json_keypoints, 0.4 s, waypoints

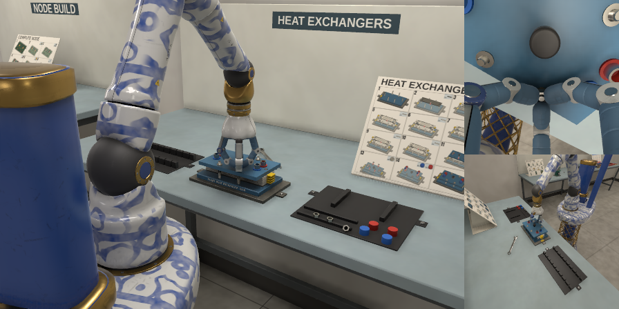R 457 -109 68, 1 0 -100, -27 -96 0, 7, tips 0 -12 132, 10 6 132, -10 6 132. Base. Camera -546 -354 496, 91 24 -35, 25 -97 -1
{"arm": {"points": [456.6, -109.5, 187.6, 461.0, -95.8, 67.7, 453.6, -122.3, 67.5], "thumb": [0.0, -11.6, 132.1], "index": [10.0, 5.9, 132.5], "middle": [-10.5, 5.9, 132.3]}, "base": [0.0, 0.0, 0.000]}

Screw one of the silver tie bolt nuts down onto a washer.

{"arm": {"points": [456.7, -108.9, 185.8, 466.2, -105.3, 65.8, 447.6, -112.5, 65.8], "thumb": [0.0, -6.5, 129.0], "index": [2.0, 1.0, 126.6], "middle": [-2.5, 1.9, 127.3]}, "base": [-0.2, -0.3, 0.000]}
